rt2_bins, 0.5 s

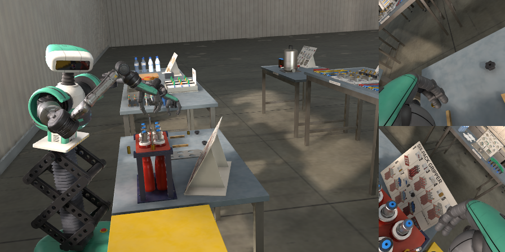R 565 -288 410, 0 -1 -100, 84 54 -1, 32, tips 15 23 124, 23 70 125, 7 70 126, -10 40 66, -22 39 60. L 496 483 200, -1 -1 -100, -84 -54 2, 38, tips 15 -20 124, 23 -73 126, 7 -73 125, -10 -40 66, -21 -39 60. Base. Camera 1014 -1834 799, -17 94 -28, 99 16 -5

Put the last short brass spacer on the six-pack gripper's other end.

0 128 128 128 128 128 128 169 128 128 128 128 128 128 128 128 128 128 128 128 128 128 128 157 209 86 129 127 189 155 128 128 128 128 128 128 128 128 128 128 128 128 128 128 128 128 128 128
